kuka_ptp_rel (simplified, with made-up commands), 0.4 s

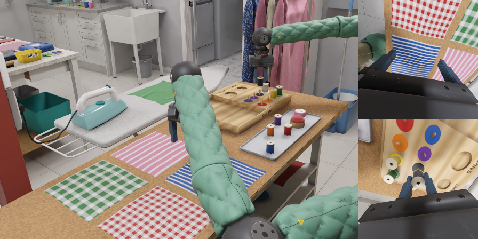R joints 125 49 -120 96 -68 86 -80, 801 -335 113, 0 0 -100, 87 50 0, 29. L joints 107 71 -81 112 105 -110 -50, 639 451 182, 0 -1 -100, 100 -5 0, 110. Torso joints 445. Base. Camera 52 1203 706, 58 -70 -42, -79 -62 -5

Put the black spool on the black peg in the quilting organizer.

R: PTP_REL {A1 -0.26, A2 0.06, A3 -0.01, A4 0.16, A5 -0.20, A6 -0.24, A7 0.11}
R: GRIP(23.4)
